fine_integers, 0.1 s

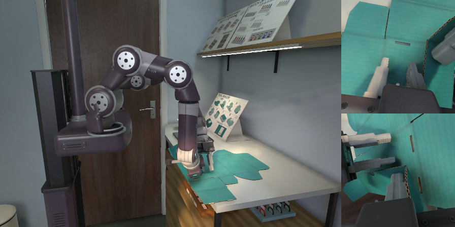R 414 -130 917, 39 64 -66, 0 -72 -69, 0. L 479 -93 901, 1 -56 -83, -100 -1 0, 34. Base. Camera 115 -953 1363, 21 95 -22, 98 -22 0
41417,-13017,91733,-23353,1950,-4751,0,47870,-9327,90056,18921,-18810,5805,3370,0,0,0

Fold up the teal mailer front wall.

41804,-13087,91300,-23363,2008,-4757,3,47643,-9349,89518,18920,-18794,5663,3399,7,1,0
